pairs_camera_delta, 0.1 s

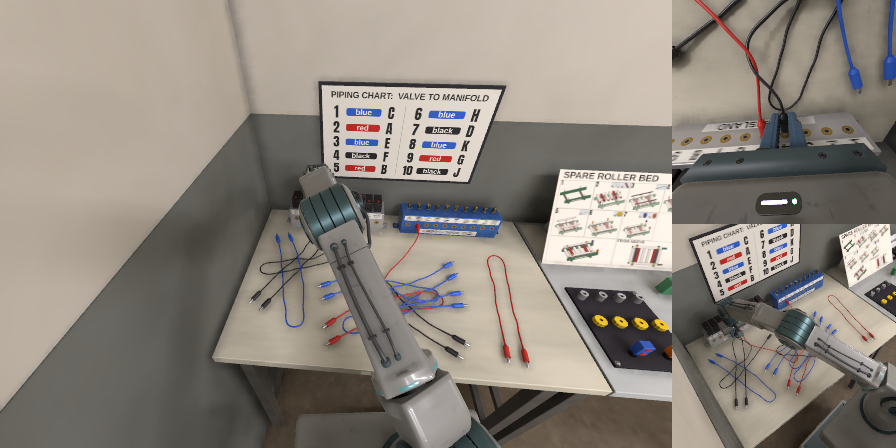R -49 -1 987, 2 61 79, -100 -6 6, 12. Base. Camera 706, 0 -75 -66

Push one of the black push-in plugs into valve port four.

position x=+1 y=-7 z=+8 rotation rx=+0.3 ry=+0.0 rz=+0.0 grip=-12 | base forward=+0 left=+0 turn_left=+0.0
